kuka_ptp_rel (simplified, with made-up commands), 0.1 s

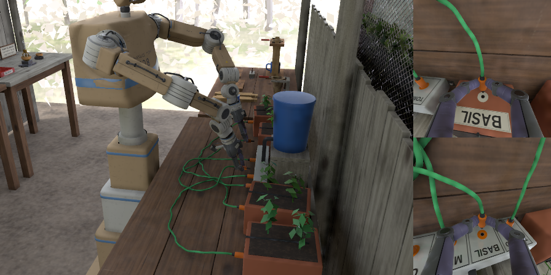R joints 69 8 -111 63 -34 -16 54, 490 -67 45, 35 27 -90, 0 96 29, 9, tips 0 -13 145, 0 13 145. L joints 79 19 -123 78 -34 -18 60, 487 177 58, 36 -13 -92, -2 99 -15, 8, tips 0 13 145, 0 -11 145. Torso joints 624. Base. Camera 586 -1469 809, -15 90 -41, 99 17 0

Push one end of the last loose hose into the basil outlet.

R: GRIP(0.0)
L: GRIP(0.0)
